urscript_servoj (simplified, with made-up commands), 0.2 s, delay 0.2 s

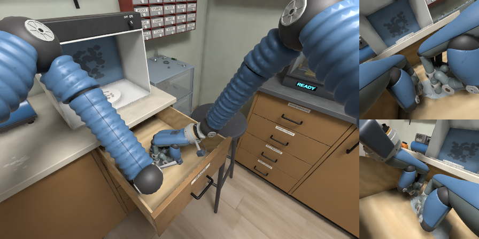R joints 112 -1 19 99 -88 35 33, 551 90 682, -15 32 -94, 35 90 25, 0, tips 37 70 129, 32 77 199, 11 70 119, -18 64 107. L joints 105 5 37 127 50 92 -6, 540 174 682, 27 9 -96, -74 -61 -27, 0, tips 37 -70 129, 32 -77 199, 10 -70 120, -19 -64 107. Torso joints 151. Camera 106 -1 1324, 77 -2 -64, -2 -100 0
right: servoj([1.9551, -0.0259, 0.3275, 1.7329, -1.5360, 0.6030, 0.5715])
right: rq_move(255)
right: set_thumb([0.037, 0.070, 0.129])
right: set_index([0.032, 0.077, 0.199])
right: set_middle([0.011, 0.070, 0.119])
right: set_ring([-0.018, 0.064, 0.107])
left: servoj([1.8341, 0.0879, 0.6395, 2.2214, 0.8770, 1.6004, -0.1068])
left: rq_move(255)
left: set_thumb([0.037, -0.070, 0.129])
left: set_index([0.032, -0.077, 0.199])
left: set_middle([0.010, -0.070, 0.120])
left: set_ring([-0.019, -0.064, 0.107])
set_torso([0.151])

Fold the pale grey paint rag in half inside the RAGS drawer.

right: servoj([1.9417, -0.0283, 0.3270, 1.7252, -1.5286, 0.6012, 0.5602])
right: set_thumb([0.038, 0.070, 0.129])
right: set_index([0.031, 0.077, 0.199])
left: servoj([1.8237, 0.0849, 0.6333, 2.2131, 0.8702, 1.5986, -0.1027])
left: set_thumb([0.037, -0.071, 0.128])
left: set_index([0.032, -0.076, 0.198])
left: set_middle([0.011, -0.070, 0.120])
left: set_ring([-0.018, -0.065, 0.107])
